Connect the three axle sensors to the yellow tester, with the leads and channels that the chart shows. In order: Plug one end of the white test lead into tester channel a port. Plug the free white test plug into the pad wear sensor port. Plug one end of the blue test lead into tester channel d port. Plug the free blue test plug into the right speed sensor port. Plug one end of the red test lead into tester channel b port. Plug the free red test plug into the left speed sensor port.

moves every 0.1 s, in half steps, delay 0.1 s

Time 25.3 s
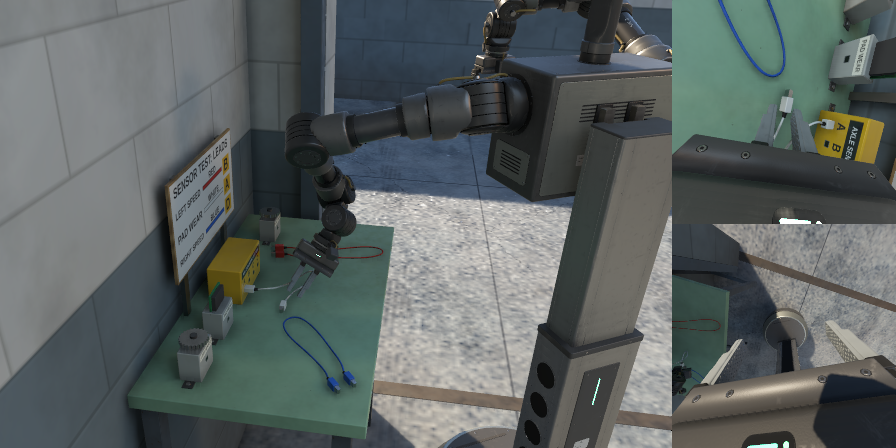C526 R619612696500600500593500536110e677534679 L476708567449578465414450512021e485606566

hold
L499502498
L490514494
L481524489
L480528488
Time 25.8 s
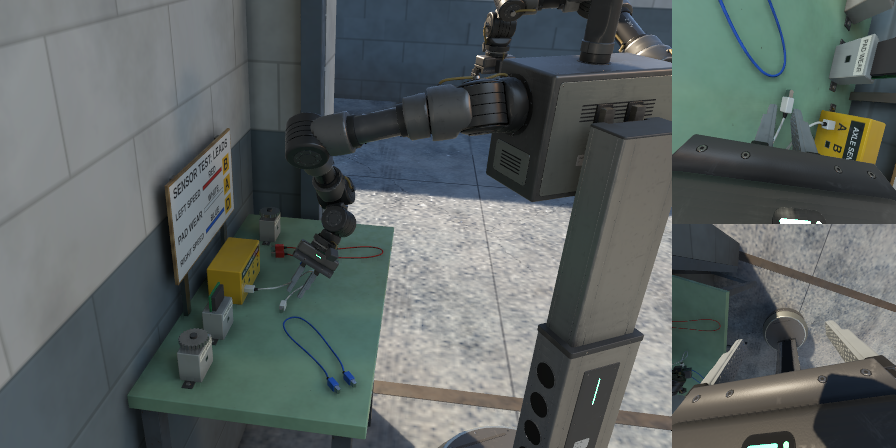C526 R619612696500600500593500536110e677534679 L476709567449578465414450512021e485606566

L483524489
L488518490
L490512494
L493506499
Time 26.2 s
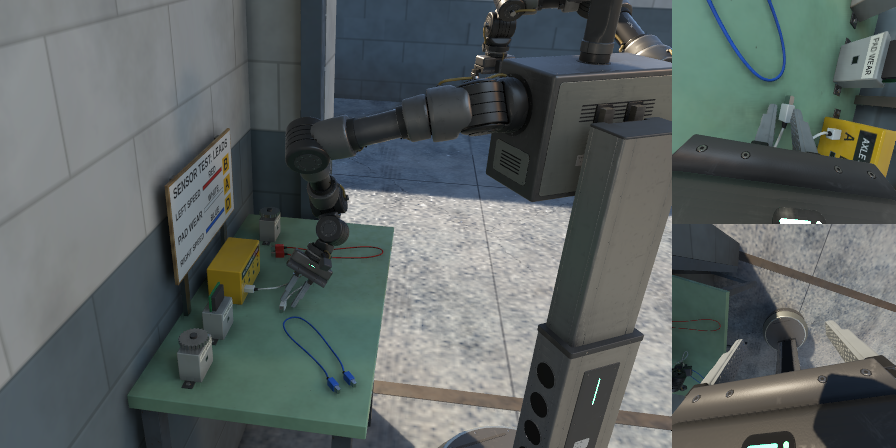C526 R619612696500600500593500536110e677534679 L472714564449578464414450512021e485608564

L488506499
L487506500
L487508500
L491508500
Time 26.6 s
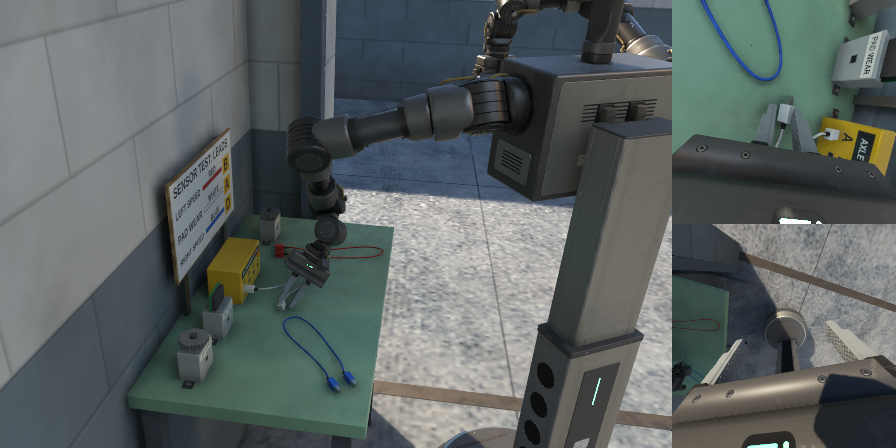C526 R619612696500600500593500536110e677534679 L471714564448578465415449513021e485608564

L493510499500500496500
L497508499498500483500
L499508498496500471500
L497508499494498462500
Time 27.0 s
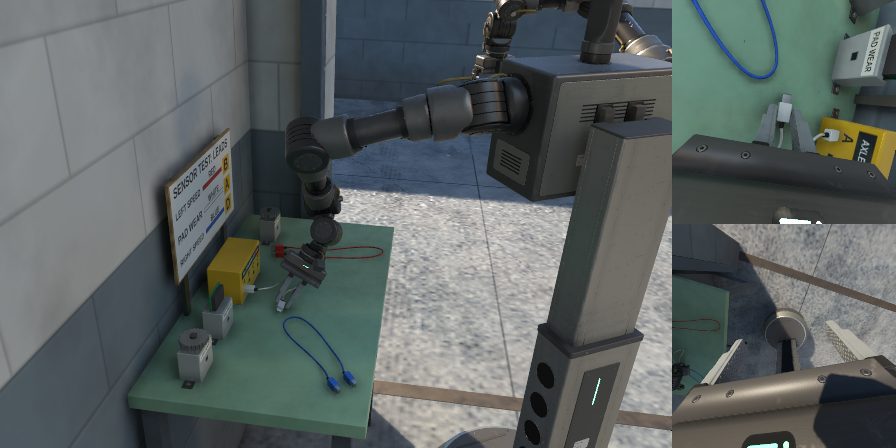C526 R619612696500600500593500536110e677534679 L469715565451580465413452513020e485607562

L497508499494500462500
L497506499494500462500
L498506501494500462500
L496506502494500462500
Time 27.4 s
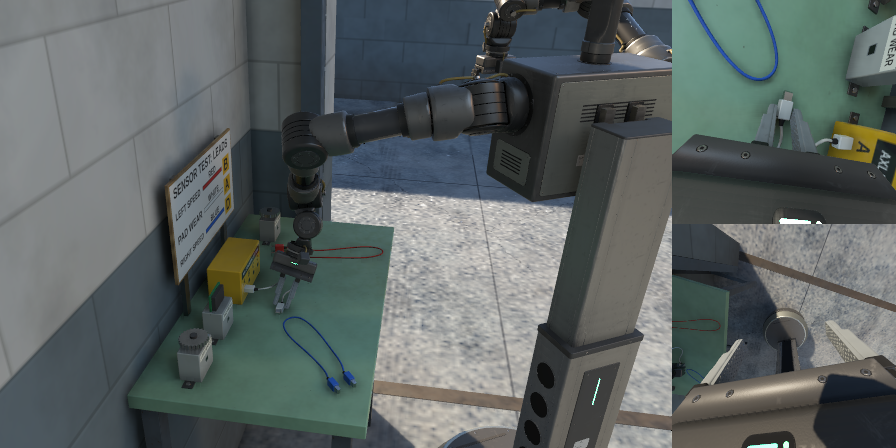C526 R619612696500600500593500536110e677534679 L468716564473588461404477514021e483603559

L496504502496500466500
L498502501498500479500
hold
hold
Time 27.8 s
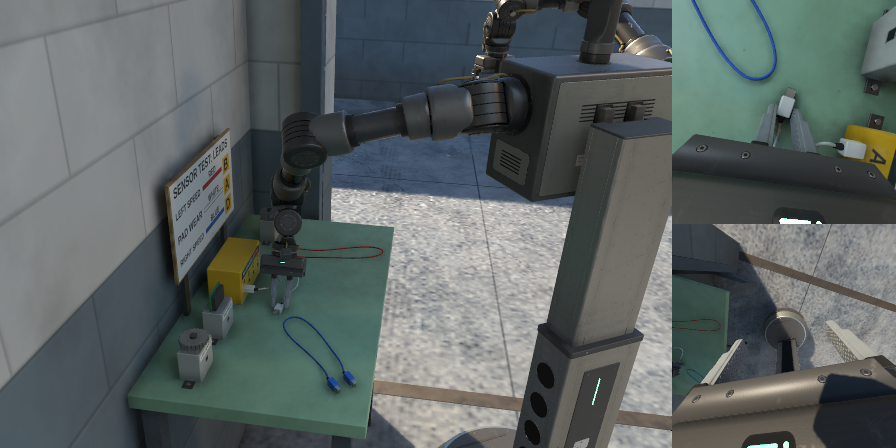C526 R619612696500600500593500536110e677534679 L468717565494591458401500514021e484604561

L502498499500500500479
Le499496507
hold
hold
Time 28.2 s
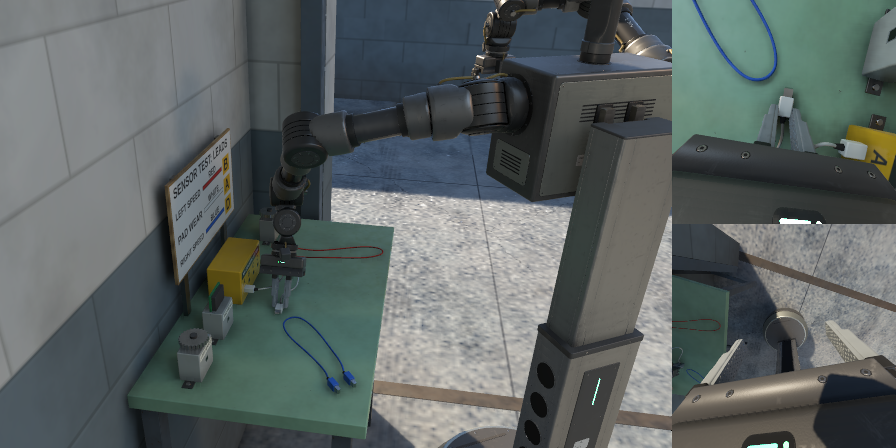C526 R619612696500600500593500536110e677534679 L468717565494591458401500514017e484604561

hold
hold
L499490498501502502500
L500480496500508500500
L497468490500518500500
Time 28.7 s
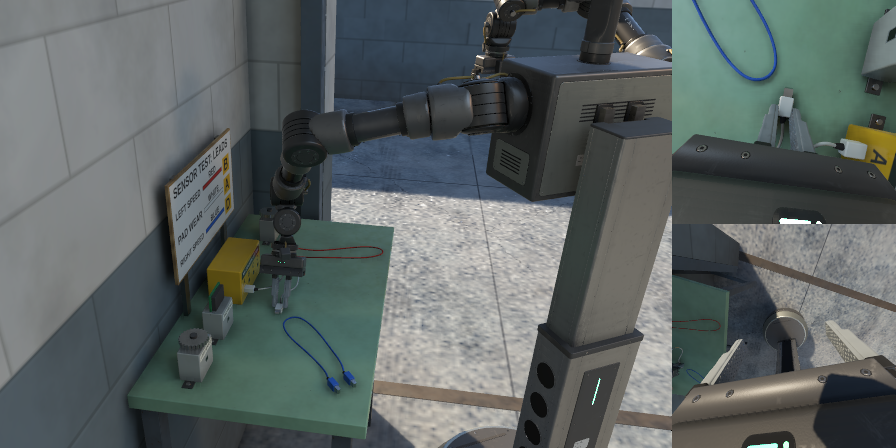C526 R619612696500600500593500536110e677534679 L468716565494591458401500515017e483603561

L497460486498528501500
L495458478498542501500
L495462473500552500500
L493470468500558500500
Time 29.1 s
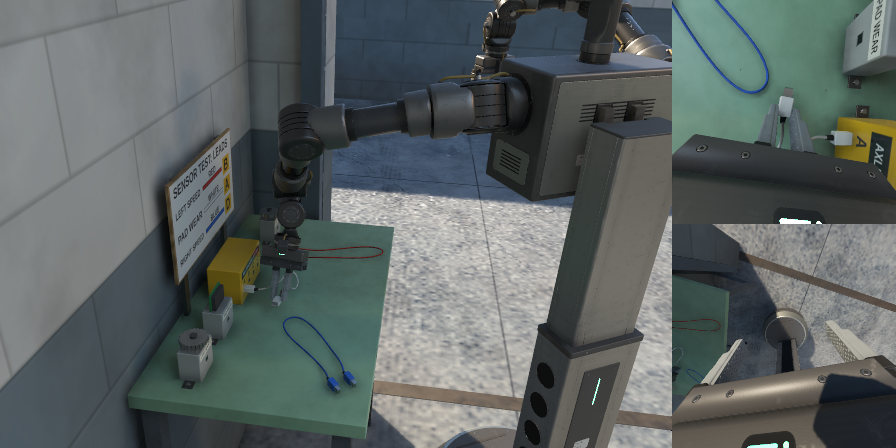C526 R619612696500600500593500536110e677534679 L467709562486591460406500533017e482597554

L493478468500560500500
L491484464500564500500
L490488463500564500500
L490494463500562500500
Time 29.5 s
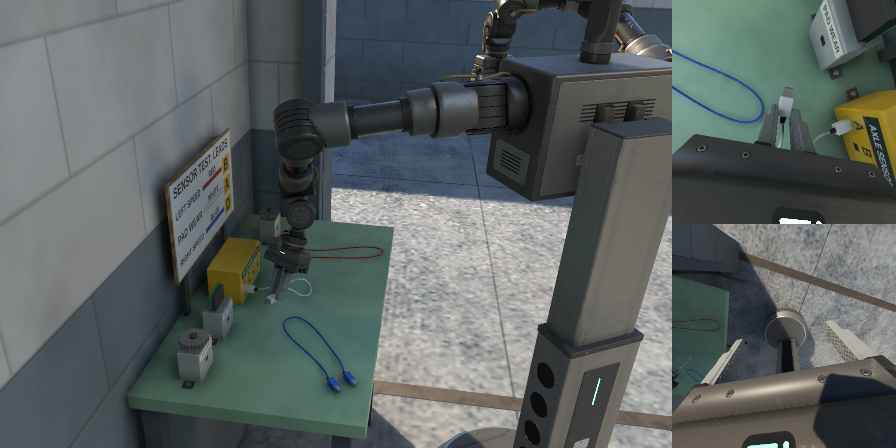C526 R619612696500600500593500536110e677534679 L465704555470591470428500570017e482592540

L490498463500562500500
L490502463500562500500
L488506463500564500500
L483512466500562500500
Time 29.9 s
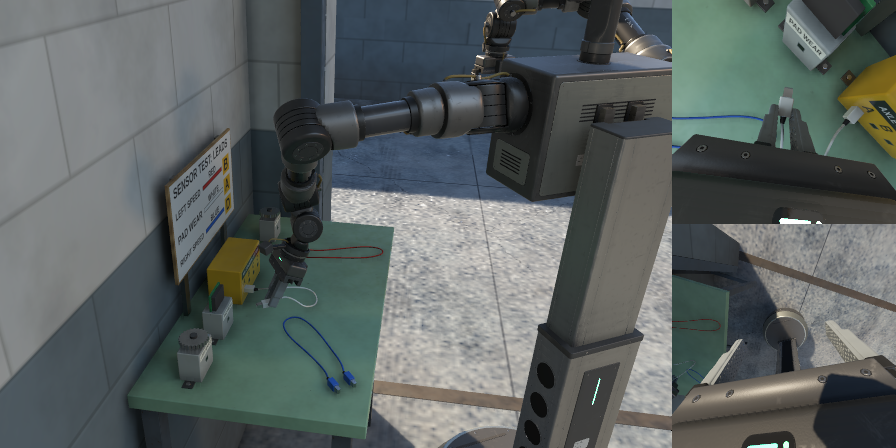C526 R619612696500600500593500536110e677534679 L463704548460590485465500594017e485587523

L478516466502558499500
L472518472503546501500
L470520477501536502500e498500501
L477518485500522500500e493504513
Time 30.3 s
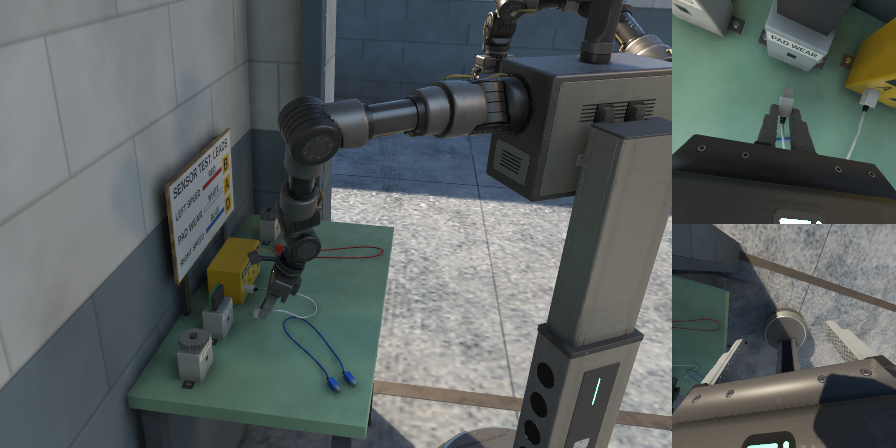C526 R619612696500600500593500536110e677534679 L459707541457590501504500600017e488584514

L485512492500510500500e494506510
L491508496500504500500e496506506
L494504496e497502504
hold
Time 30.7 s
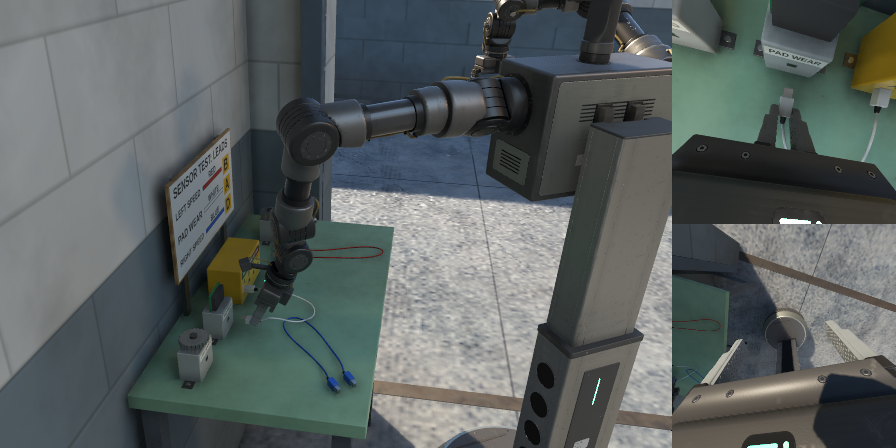C526 R619612696500600500593500536110e677534679 L455710539457590506514500599017e487585516

hold
hold
hold
hold
L489502501500500496500
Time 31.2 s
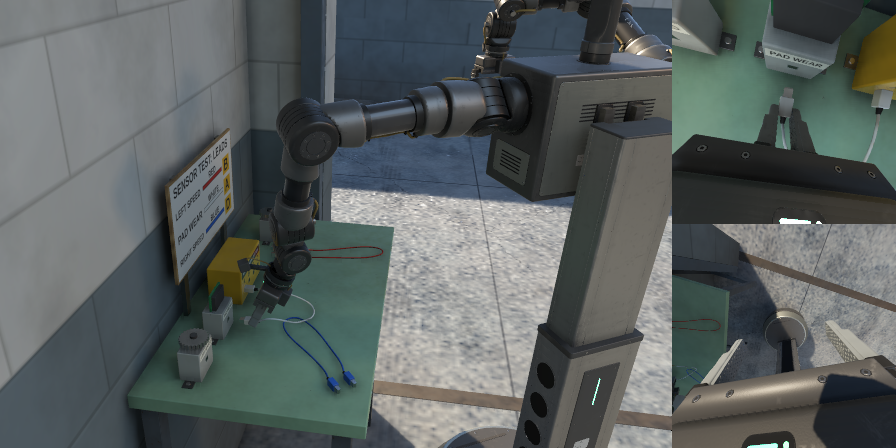C526 R619612696500600500593500536110e677534679 L454710538457590506514500599017e487585517

L480502501499502494500
L474502502
L477500503499500498500
L481500503
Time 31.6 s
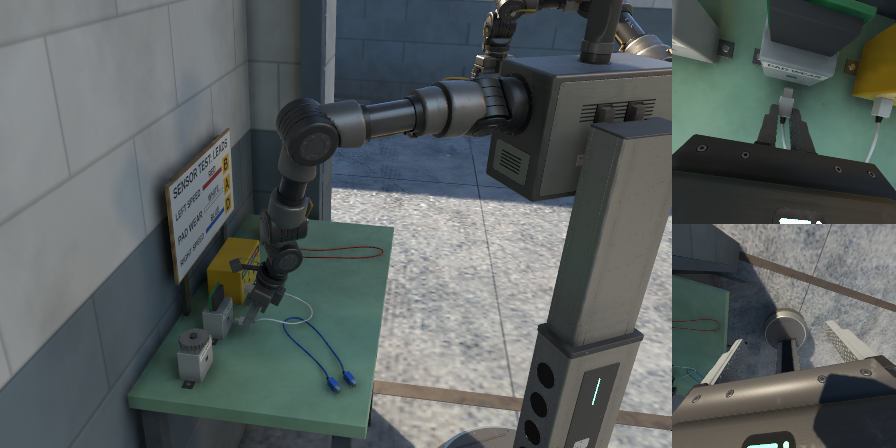C526 R619612696500600500593500536110e677534679 L450710538460591506515500599017e487585517

L486498503
L490498503
L492498502
L490500503
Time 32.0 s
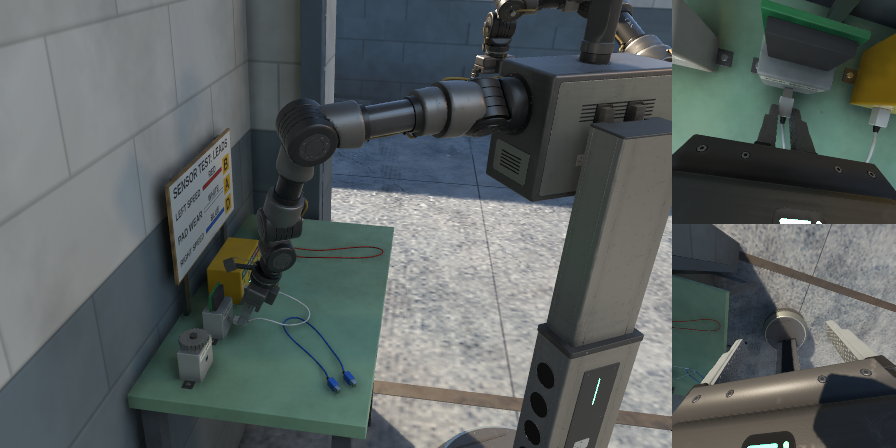C526 R619612696500600500593500536110e677534679 L448710539460592506515500599017e486586518

L487500502
L481500503502500504500
L475500504
L469500505501500506500
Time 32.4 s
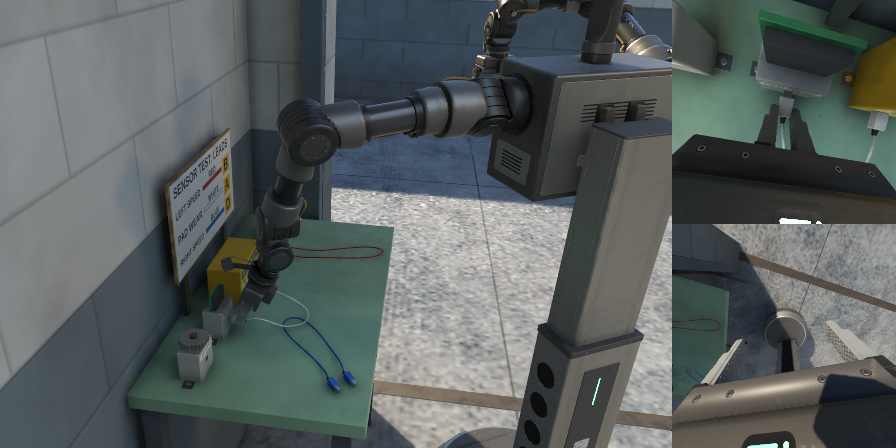C526 R619612696500600500593500536110e677534679 L446710539460592506515500599017e486586518

L464498505502500508500
L464498505
L467498506503498510500
hold
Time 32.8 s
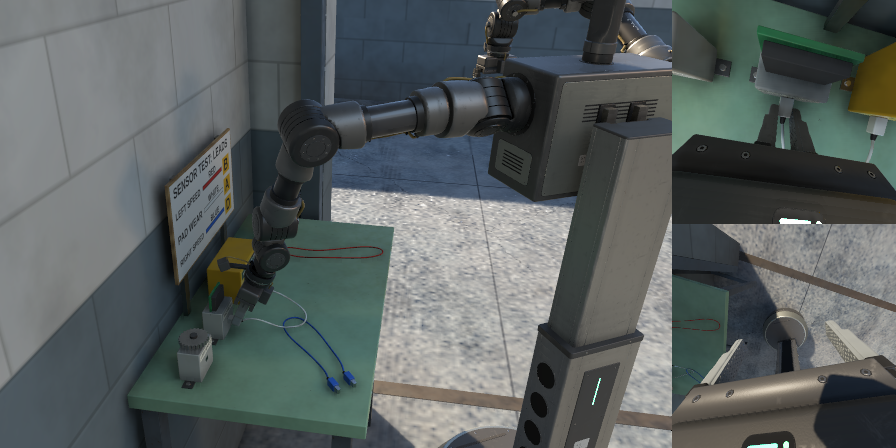C526 R620612696500600500593500536110e677534679 L444710539460592506516500599017e486587519

hold
hold
L486500503500498504500
L496500502500498500500
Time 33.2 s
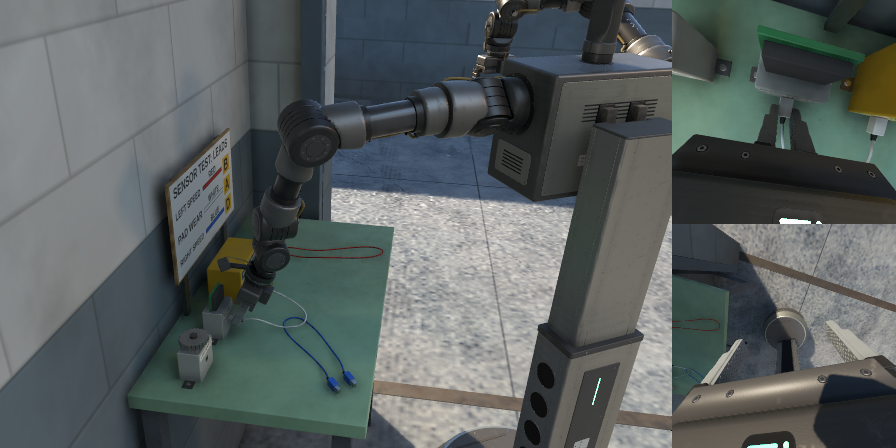C526 R620612696500600500593500536110e677534679 L444710539460592506515500599017e486587519

L503500501
L507500501
hold
hold
